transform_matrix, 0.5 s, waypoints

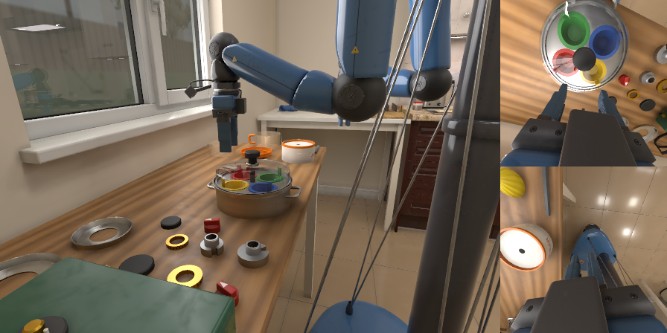R 288 -313 147, 0 0 -100, -80 -60 0, 17. L 367 250 163, 0 0 -100, -50 87 0, 60. Base. Camera -119 745 322, 61 -73 -30, -77 -64 -3
right matrix: 0.604 -0.797 0.003 0.288 -0.797 -0.604 0.003 -0.313 0.000 -0.004 -1.000 0.147; gripper: 0.017
left matrix: -0.868 -0.496 0.001 0.367 -0.496 0.868 0.003 0.250 -0.002 0.002 -1.000 0.163; gripper: 0.060
base: 0.000 0.000 0.000

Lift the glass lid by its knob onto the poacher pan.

right matrix: 0.604 -0.797 0.002 0.289 -0.797 -0.604 0.002 -0.312 0.000 -0.003 -1.000 0.147
left matrix: -0.868 -0.496 0.000 0.420 -0.496 0.868 0.005 0.321 -0.002 0.005 -1.000 0.163
